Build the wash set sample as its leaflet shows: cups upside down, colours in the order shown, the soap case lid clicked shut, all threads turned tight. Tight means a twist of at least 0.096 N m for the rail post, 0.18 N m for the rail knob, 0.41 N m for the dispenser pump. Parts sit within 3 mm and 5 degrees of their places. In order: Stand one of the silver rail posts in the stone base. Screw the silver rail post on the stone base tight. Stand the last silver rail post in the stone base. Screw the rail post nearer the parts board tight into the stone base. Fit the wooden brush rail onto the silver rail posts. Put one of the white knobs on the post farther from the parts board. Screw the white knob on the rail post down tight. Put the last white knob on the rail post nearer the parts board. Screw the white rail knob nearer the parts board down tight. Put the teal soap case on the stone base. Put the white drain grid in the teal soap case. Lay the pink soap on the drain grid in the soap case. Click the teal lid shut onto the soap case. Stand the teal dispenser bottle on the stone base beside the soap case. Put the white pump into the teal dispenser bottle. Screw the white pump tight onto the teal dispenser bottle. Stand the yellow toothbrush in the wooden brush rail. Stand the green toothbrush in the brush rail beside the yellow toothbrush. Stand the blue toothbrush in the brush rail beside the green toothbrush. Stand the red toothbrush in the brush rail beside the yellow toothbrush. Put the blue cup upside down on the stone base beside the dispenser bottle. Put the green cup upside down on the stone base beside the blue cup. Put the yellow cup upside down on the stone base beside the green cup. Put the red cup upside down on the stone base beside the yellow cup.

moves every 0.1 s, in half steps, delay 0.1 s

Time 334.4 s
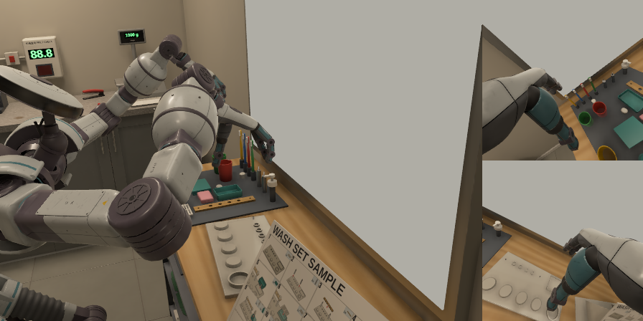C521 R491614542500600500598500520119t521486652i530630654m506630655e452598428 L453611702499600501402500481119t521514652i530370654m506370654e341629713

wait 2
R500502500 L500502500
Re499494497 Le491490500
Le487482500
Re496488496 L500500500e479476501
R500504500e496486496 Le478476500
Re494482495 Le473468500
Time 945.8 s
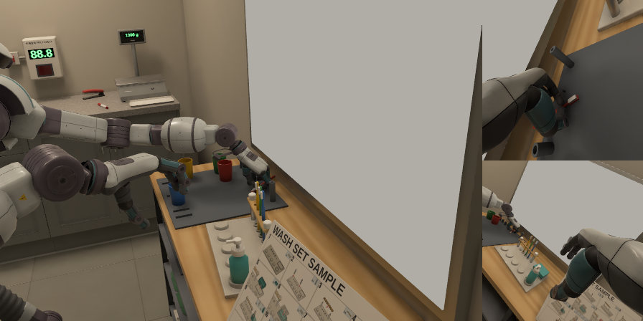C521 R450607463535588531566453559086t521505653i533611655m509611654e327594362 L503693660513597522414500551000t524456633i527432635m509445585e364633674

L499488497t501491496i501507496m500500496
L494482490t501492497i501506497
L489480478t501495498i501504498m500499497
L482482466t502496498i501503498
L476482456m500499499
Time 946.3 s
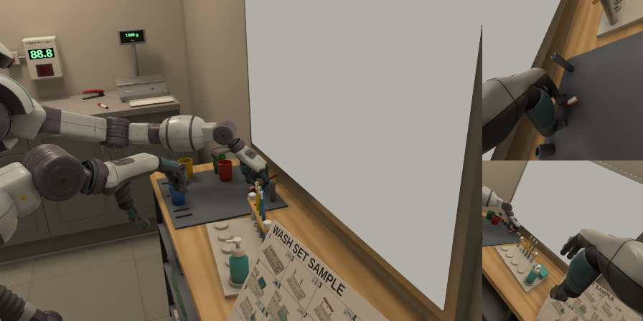C521 R450607463535588531566453559086t521505653i533611655m509611654e327594362 L502689656513597522414500551000t523455634i528431635m509445580e363632675

L474486450i500504498
L474490450t501495497
L479496459t501494497i501505498
L485496474t501493497i501506497
L493498487t501492496i502507496
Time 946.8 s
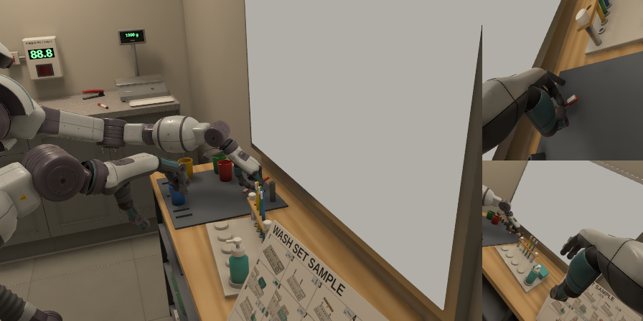C521 R450607463535588531566453559086t521505653i533611655m509611654e327594362 L495687644513597523414500551000t524455633i527431636m509444579e359633677

Lt501495498i501505498m500500499
Lt501496498i501504498
Li500504498m501500500
Lm500500501
hold
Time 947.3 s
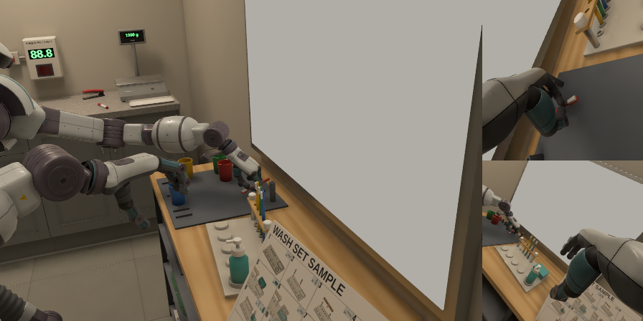C521 R450607463535588531566453559086t521505653i533611655m509611654e327594362 L495686643513597522414500551000t524455633i528431636m509444579e359633678

hold
L501486489496496498500
L502470479490492497500
L502456467486488497500
L501446455484484496500e504494502
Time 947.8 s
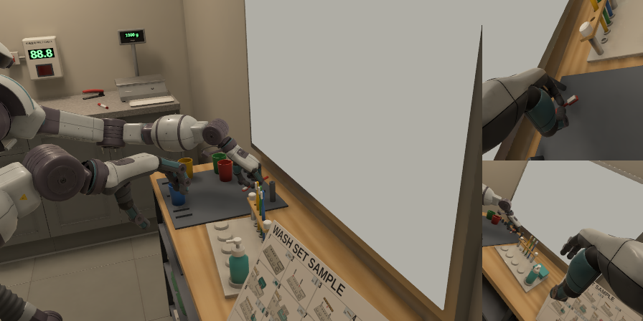C521 R450607463535588531566453559086t521505653i533611655m509611654e327594362 L495682640514597518412503547000t524455633i527431636m509444579e359633678

L501432446480480496500
L502424442477476497500i501505497
L502424440474474498500t501495498
L502428442474474498500t501494497i501506496m500500499
L500434445475472500500t501493497i501507496
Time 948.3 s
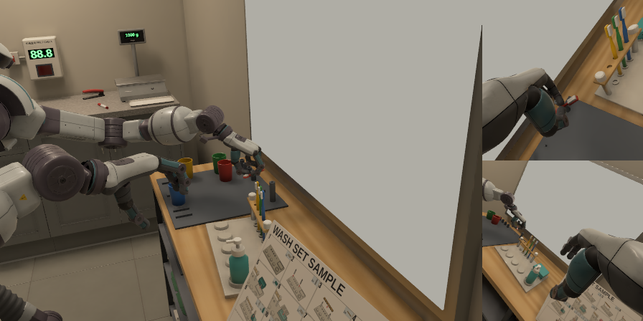C521 R450607463535588531566453559086t521505653i533611655m509611654e327594362 L496663624515599500404514525000t524455633i527431636m509444579e361633677

L500438450474470502500t501492496i501508495
L499444454476472503500i502508495
L498450458476472503500
L497454462478470504500e518502483
L498460465478470507500e521500482
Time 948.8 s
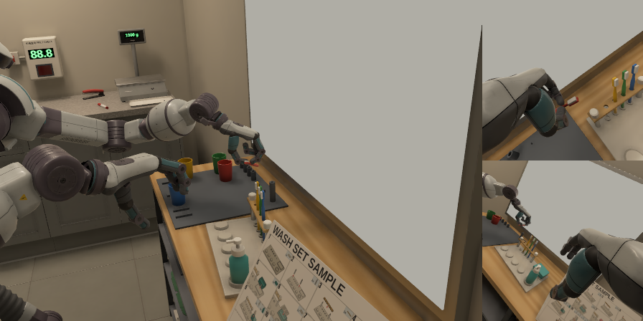C521 R450607463535588531566453559086t521505653i533611655m509611654e327594362 L495647611515597481401514495000t524455633i528432635m509444579e365635672

L498462470478470507500
L496470473477472508500
L497472476477472508500
L496476478479470509500
L495480479479470509500t502493497i501507496
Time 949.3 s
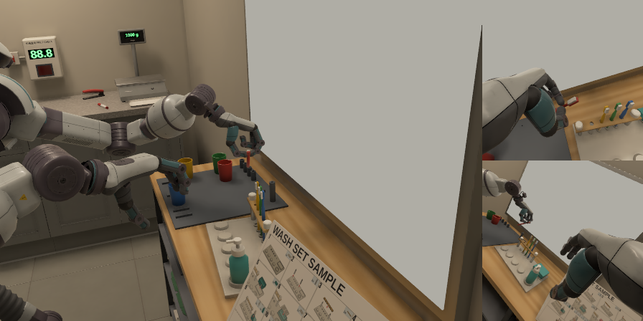C521 R450607463535588531566453559086t521505653i533611655m509611654e327594362 L495638602516592465406503465000t524455633i528432635m509444579e371636667

L495482479477472508500t502492497i501508496
L498482478477472506500
L498486478476472503500i501508495
L497488476476472498500
L499492477476472494500e496528482
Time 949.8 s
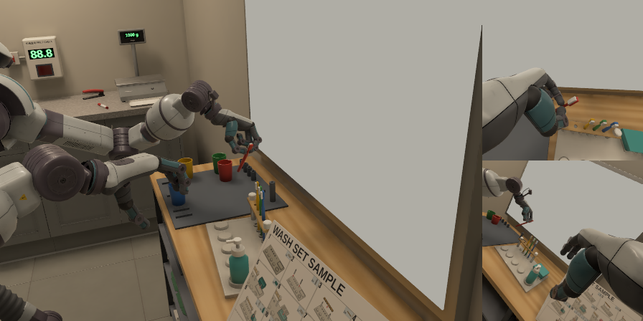C521 R450607463535588531566453559086t521505653i533611655m509611654e327594362 L494633596523583450419488442000t524455633i528432636m509444579e374641661

L499496477475474491500
L502498476475476487500t501493497i501507496
L502504476475476482500t502494497i501506496
L503506477477476479500t501493497i501507496
L504512475479478475500t502492496
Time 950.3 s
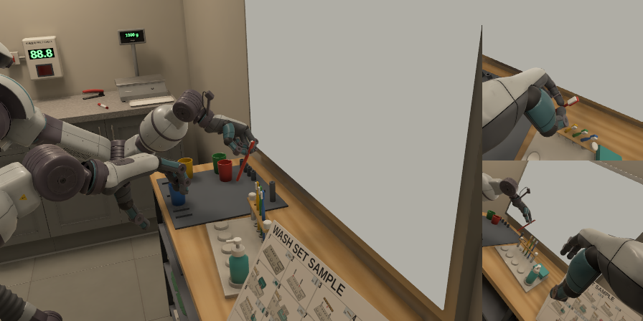C521 R450607463535588531566453559086t521505653i533611655m509611654e327594362 L495631589546566440433481428000t524455634i527432635m509444579e371651655

L505514478480480474500i502508496
L507518479483482473500
L509518480486484472500
L506520480488486476500
L505522487491490479500e470542468
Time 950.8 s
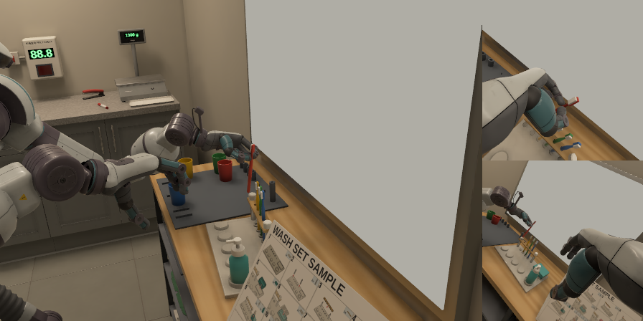C521 R450607463535588531566453559086t521505653i533611655m509611654e327594362 L498634583568542440441483421000t524455634i528432636m509444579e363667644

L503526490494494486500e473530479
L502528496498496492500t501493497i500507496e479522484
L501518498t501494497i500506496e488514489
Lt501497498i500503497e496506495
hold
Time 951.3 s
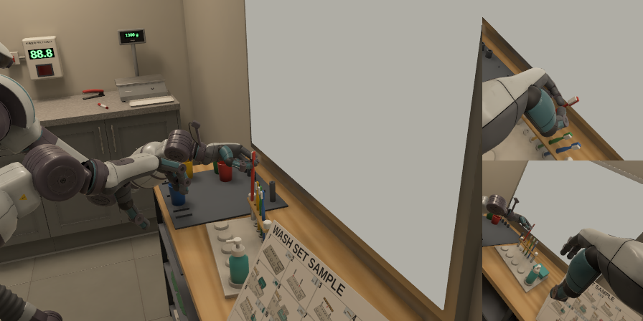C521 R450607463535588531566453559086t521505653i533611655m509611654e327594362 L498639581574534442443485419000t524456634i527432636m509444579e356675639

Lt501496498m500500501
hold
hold
hold
L503502499500500496500
L504502500499498493500
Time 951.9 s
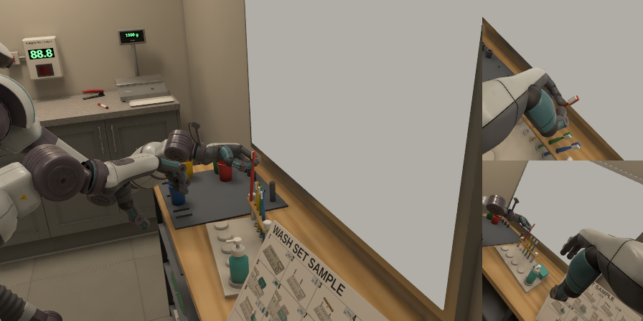C521 R450607463535588531566453559086t521505653i533611655m509611654e327594362 L499639581574533442443486419000t524456633i527432635m509444579e356675638

L504504500498498490500
L503504499498500490500i501504499
L503504499499500493500
L502502501499500493500
L502502501
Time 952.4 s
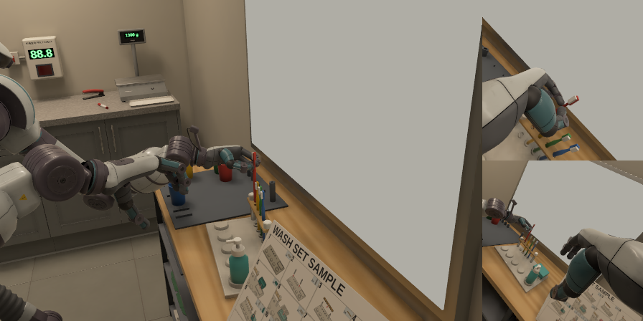C521 R450607463535588531566453559086t521505653i533611655m509611654e327594362 L500639581577527442443489419000t524456633i528432635m509444579e354678636

hold
hold
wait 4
L500502500
L498504499499500502500
L498506499
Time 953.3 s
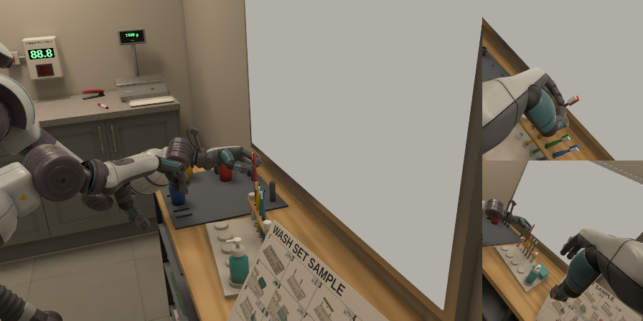C521 R450607463535588531566453559086t521505653i533611655m509611654e327594362 L500640581577526442442490419000t524456633i528432636m509444579e353678636

L500508500499500502500
L500512500e498498504
L500512500
L500510500
L500510500
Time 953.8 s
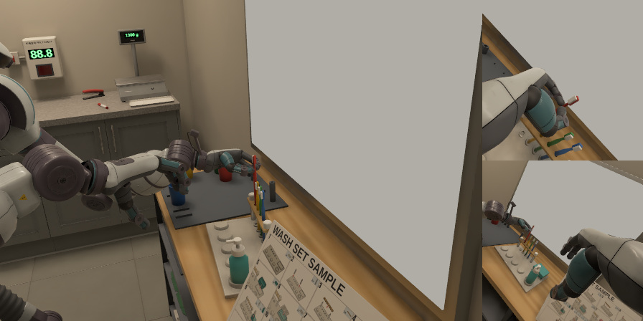C521 R450607463535588531566453559086t521505653i533611655m509611654e327594362 L500642581577527442443489419000t524456633i528432636m509444579e352678636

L500510500
L500512500
L500510500
L500510500
L500510500
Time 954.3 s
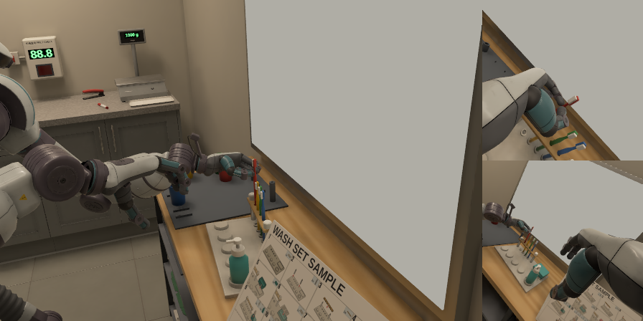C521 R450607463535588531566453559086t521505653i533611655m509611654e327594362 L500645581577527442443489419000t524456633i528432636m509444579e351679635

L500512500
L500512500
L500512500
L500510500
L500510500
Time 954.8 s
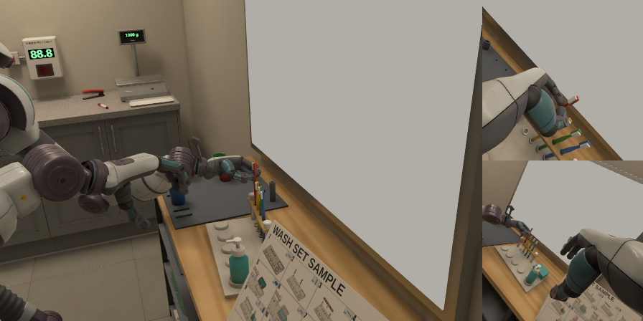C521 R450607463535588531566453559086t521505653i533611655m509611654e327594362 L500648581577527442443489419000t524456633i528432636m509444579e349681635

L500512500e498500504
L500512500
L500510500
L498510499
L498512499
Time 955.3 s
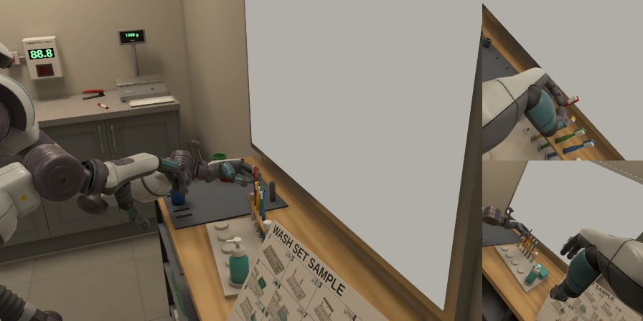C521 R450607463535588531566453559086t521505653i533611655m509611654e327594362 L500651581577527442443489419000t524456633i528432636m509444579e348681635

L500510500
L500510500
L500510500
L500512500
L500512500
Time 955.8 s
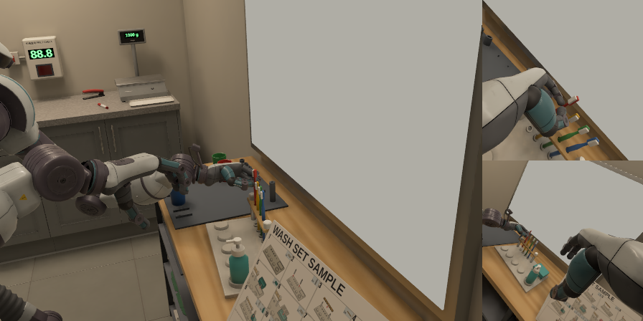C521 R450607463535588531566453559086t521505653i533611655m509611654e327594362 L499654581577526442443489419000t524456633i528432636m509444579e347682634

L500512500
L500512500
L500512500
L500510500
L500510500e498498504
